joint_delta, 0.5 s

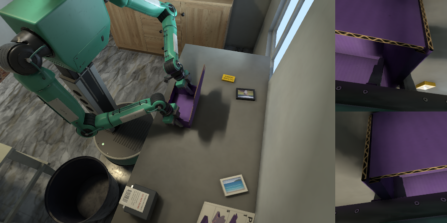R joints 16 5 -41 92 -3 -73 34, 582 -12 846, 53 9 -84, -16 99 0, 9. L joints 34 43 -72 108 12 -71 80, 549 215 859, 55 8 -83, -16 99 -1, 28. Torso joints 797. Base. Camera 817 -454 1812, -30 43 -85, 89 45 -9

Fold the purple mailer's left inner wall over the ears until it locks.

R496503499501495512502495 L503508503511506487495486 B500500500
